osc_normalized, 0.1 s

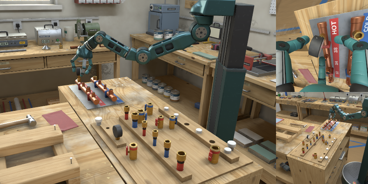R 754 -2 107, 23 7 -97, -96 19 -21, 68, tips 0 -43 152, 36 21 152, -37 21 152. Base. Camera 385 1509 594, 2 -93 -37, -100 -3 3

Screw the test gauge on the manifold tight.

[0.000, 0.000, 0.000, 0.000, 0.000, 0.000, 0.10, 0.000, 0.015, 0.000, -0.013, -0.007, 0.000, 0.012, -0.006, 0.000, 0.000, 0.000, 0.000]
